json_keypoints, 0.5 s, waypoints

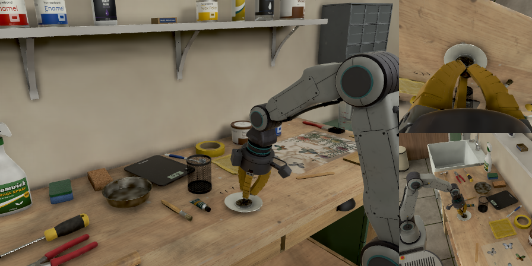R 457 5 49, 25 0 -97, -49 86 -12, 6. Camera -130 576 505, 78 -54 -32, -58 -81 -3
{"arm": {"points": [428.0, 4.4, 165.0, 463.8, -6.4, 50.2, 451.1, 15.7, 47.0]}}

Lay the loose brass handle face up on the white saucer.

{"arm": {"points": [383.8, 4.0, 142.2, 451.2, -4.4, 42.7, 441.9, 13.9, 37.2]}}
